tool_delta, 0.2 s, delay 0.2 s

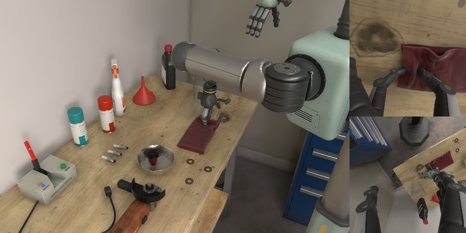R 359 441 1232, 0 100 0, -78 0 -63, 126, tips 0 -75 145, 23 74 147, 0 74 147, -23 74 147. L 151 860 1187, -1 100 0, -41 -1 -91, 22, tips 0 29 144, 23 -103 129, 0 -11 147, -23 -102 129. Camera 1780, 0 58 81, 100 0 0

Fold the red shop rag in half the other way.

R499500500 L500500506501500500493t500501501i500500500m500509500r500500500
